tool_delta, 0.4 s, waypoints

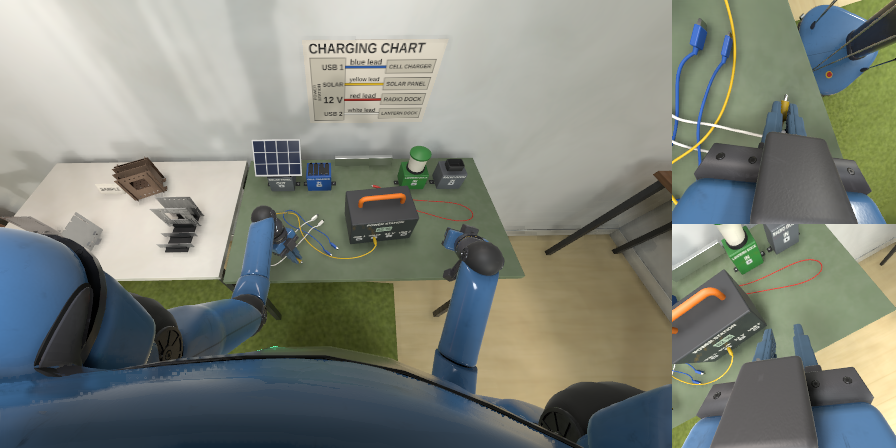R 355 643 370, 20 71 67, 95 3 -32, 28. L -149 857 391, 36 91 -22, -52 0 -85, 10. Base. Camera 898, 0 84 54, 100 0 0

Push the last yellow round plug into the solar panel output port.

R500500500 L659528526503509495490 B500500500
